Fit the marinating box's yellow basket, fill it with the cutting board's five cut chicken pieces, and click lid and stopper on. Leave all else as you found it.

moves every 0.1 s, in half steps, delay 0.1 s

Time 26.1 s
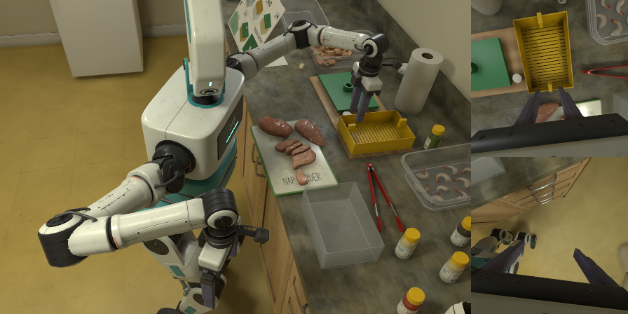C545 R495720371500600500466500406128e421667362 L607727530500600500517500402046e560680584

L501568499
L501560499
L499544499500500500460
L500524500500500500460
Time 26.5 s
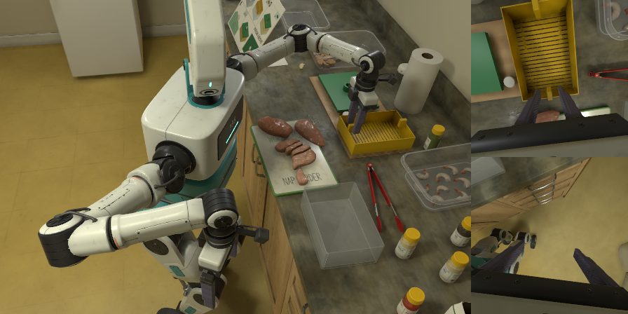C545 R495720371500600500466500406128e421667362 L608740529500600500518500402046e560684586

L500510500500500500460
hold
L500500500500500500462
hold
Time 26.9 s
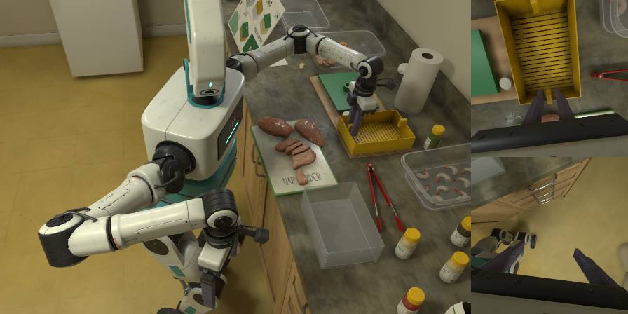C545 R495720371500600500466500406128e421667362 L608744529500600500518500402016e560686586

L500500500
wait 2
L500478500
L500454500
L500432497
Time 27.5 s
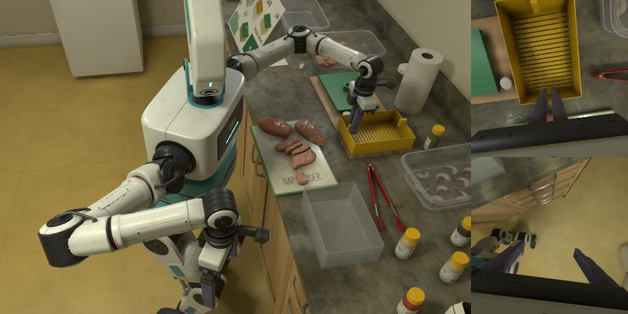C545 R495720371500600500466500406128e421667362 L608742529499600500518500402012e560685586

L499422496
L493420482499502499500
L487430465500508500500e510464473
L482450450501524499500
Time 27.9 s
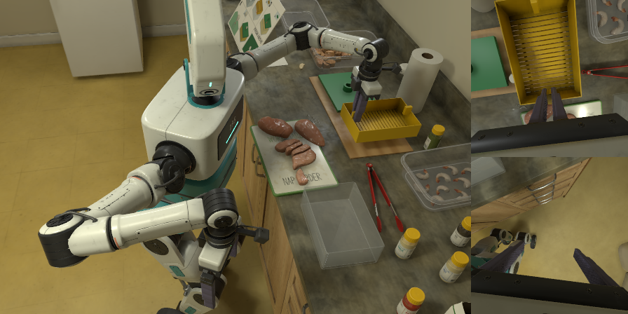C545 R495720371500600500466500406128e421667362 L607726528500600499517500401012e561680583

L479470445501542499500e511476472
L473486436500550500500e513476468
L472492426500548500500e514476460
L469496418499548499500
